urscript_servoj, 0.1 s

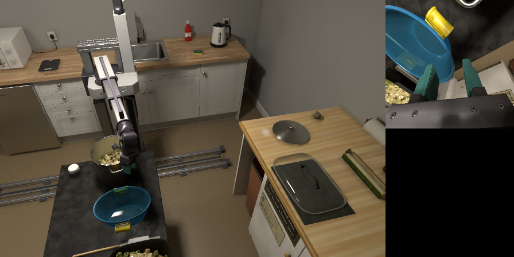R joints -10 193 193 -10 -82 -46, 852 115 1068, 17 -15 -98, -82 53 -22, 42. Torso joints 776. Base. Camera 1758 237 2107, -73 17 -67, 23 97 0
servoj([-0.1812, 0.193, 0.193, -0.1751, -1.4338, -0.7975])
rq_move(141)
set_torso([0.776])
set_base([0.000, 0.000, 0.0000])

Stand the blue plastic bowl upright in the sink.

servoj([-0.2086, 0.216, 0.216, -0.2131, -1.4200, -0.6546])
set_base([0.000, 0.000, -0.0001])
